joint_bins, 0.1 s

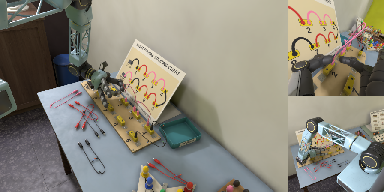R joints -5 84 18 85 -90 95 -111, 702 -58 96, 11 -97 -23, -97 -15 17, 18, tips 0 -21 157, 30 125 157, 0 20 160, -30 125 156. Torso joints 708. Base. Camera -15 -559 751, 70 36 -61, 52 -85 9

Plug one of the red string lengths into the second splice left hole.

128 123 130 132 129 130 127 30 128 128 128 128 128 128 128 128 128 128 128 128 128 128 128 128
